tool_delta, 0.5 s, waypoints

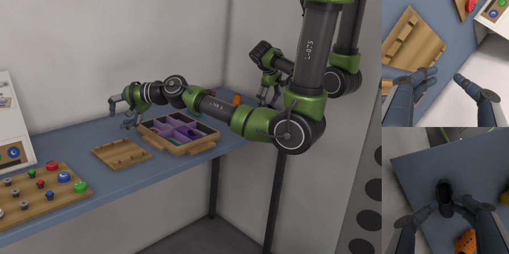R 344 552 1425, 0 100 0, -84 0 -54, 24, tips 0 -21 146, 12 20 147, -12 20 147. L -205 463 1033, -57 74 36, -77 -63 8, 30, tips 0 24 145, 12 -23 147, -12 -23 147. Base. Camera 594, 2 42 91, 100 -4 0

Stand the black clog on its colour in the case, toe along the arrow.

R492512467496494505484t500506498i500495499m500495499 L500500500500500500499t500500500i500500500m500500500 B500500500
